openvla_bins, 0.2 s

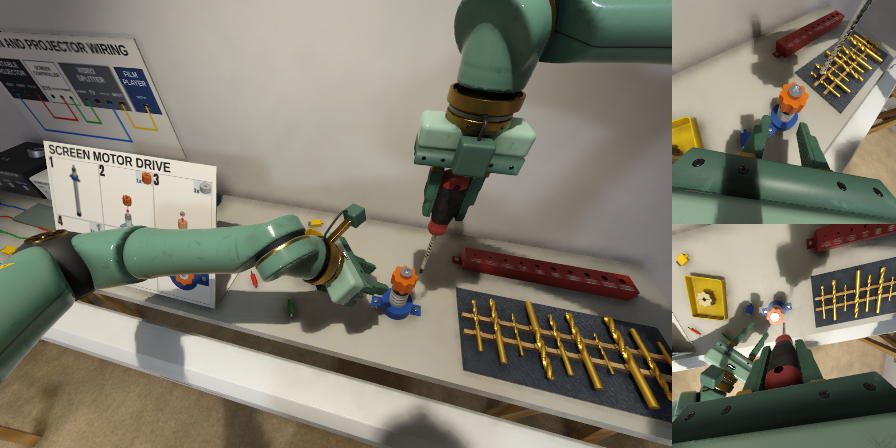R 149 -22 363, 0 74 67, 98 15 -16, 32. L 69 99 476, 67 32 67, 36 64 -68, 38. Base. Camera 525, 0 -72 -69

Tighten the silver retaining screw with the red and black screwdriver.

117 123 137 128 118 118 0 128 128 128 128 128 128 87 128 128 128
